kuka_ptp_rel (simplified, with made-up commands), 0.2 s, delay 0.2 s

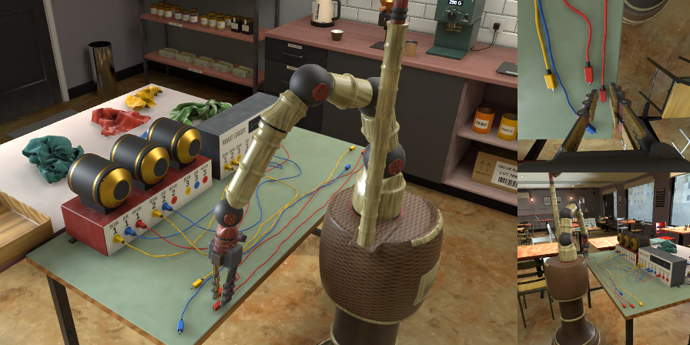R joints -63 17 45 89 16 21 -48, 261 520 38, -3 18 -98, -99 -12 0, 25. Torso joints 307. Base. Camera -507 1333 1135, 53 -68 -51, -78 -62 1

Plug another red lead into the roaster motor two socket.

PTP_REL {A1 -0.01, A2 0.16, A3 0.27, A4 -0.10, A5 0.27, A6 -0.43, A7 -0.15}
